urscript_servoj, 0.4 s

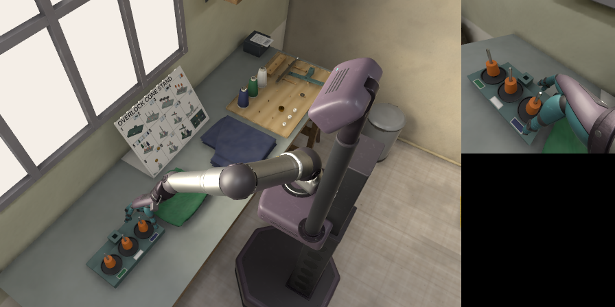R joints -72 59 -46 100 -58 -32 114, 496 402 88, -10 35 -93, 95 32 2, 96, tips 15 -10 124, 22 104 125, 5 98 127, -10 40 64, -22 39 56. Torso joints 711. Base. Camera -130 773 1363, 33 -51 -79, -84 -54 1
servoj([-1.2582, 1.0259, -0.8083, 1.7383, -1.0179, -0.5645, 1.9970])
rq_move(0)
set_thumb([0.015, -0.010, 0.124])
set_index([0.022, 0.104, 0.125])
set_middle([0.005, 0.098, 0.127])
set_ring([-0.010, 0.040, 0.064])
set_little([-0.022, 0.039, 0.056])
set_torso([0.711])
set_base([0.000, 0.000, 0.0000])

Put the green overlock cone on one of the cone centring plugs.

servoj([-1.2576, 1.0049, -0.8088, 1.7408, -1.0475, -0.5568, 2.0138])
rq_move(40)
set_thumb([0.015, -0.001, 0.124])
set_index([0.024, 0.093, 0.126])
set_middle([0.006, 0.093, 0.125])
set_ring([-0.010, 0.040, 0.065])
set_little([-0.021, 0.039, 0.060])
